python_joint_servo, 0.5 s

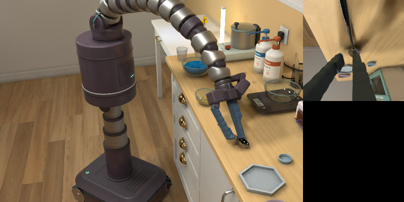R joints 4 26 6 10 -25 9 33, 855 -237 36, 52 -30 -80, 50 87 -1, 28. Torso joints 283. Camera 1255 -1300 831, -52 69 -50, 82 57 -5
arm.servo_j([0.071, 0.449, 0.098, 0.179, -0.436, 0.158, 0.569])
arm.gripper.move(0.028)
torso.move(0.283)

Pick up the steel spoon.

arm.servo_j([0.069, 0.452, 0.099, 0.178, -0.440, 0.156, 0.574])
